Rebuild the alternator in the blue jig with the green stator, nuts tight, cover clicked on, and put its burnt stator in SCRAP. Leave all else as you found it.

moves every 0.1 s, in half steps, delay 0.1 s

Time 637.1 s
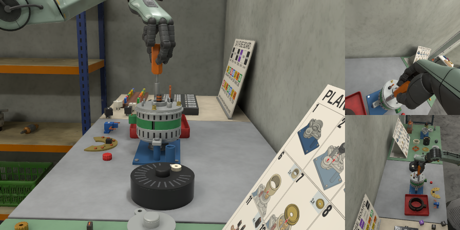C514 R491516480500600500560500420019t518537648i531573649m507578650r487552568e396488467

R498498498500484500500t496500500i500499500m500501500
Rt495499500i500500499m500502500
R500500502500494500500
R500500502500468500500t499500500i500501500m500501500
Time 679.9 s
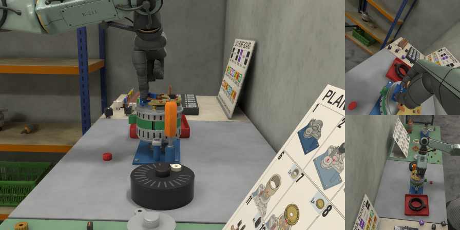C514 R483537467501600498504501600007t521537648i521573650m508554576r487552568e401488443

R500506500
hold
R500502500
R500502500500500500500
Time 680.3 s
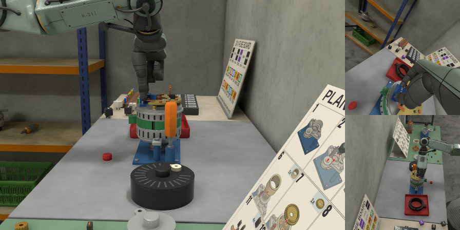C514 R483538467501600499504501600007t521537648i521573650m508554576r487552568e401488443

hold
hold
Rt500523492
hold
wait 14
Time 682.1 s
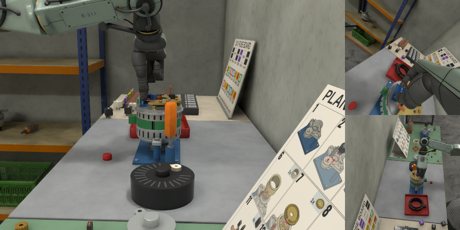C514 R482538467501600499504501600007t521537648i521573650m508554576r487552568e400488443

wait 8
Rt499514496i502486495
Rt500502499i501497499
Rt500499500i500501500
hold
Ri500501500
Rt500499500
